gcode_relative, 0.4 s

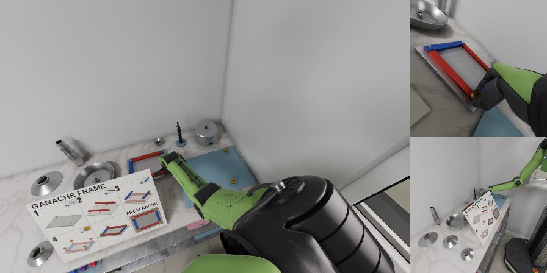R 619 -164 41, 0 0 -100, 100 -2 0, 11, tips 15 29 124, 15 66 126, 7 44 70, -10 41 63. Base. Head -38 48. Camera 113 -49 836, 53 -41 -74, -62 -79 0

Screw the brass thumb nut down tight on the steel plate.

G91 G1 X0.0 Y0.0 Z0.0 A0.0 B0.0 C0.0 S18.6
M100 (thumb) -5.0 -18.0 4.0
M100 (index) 0.4 17.9 3.9
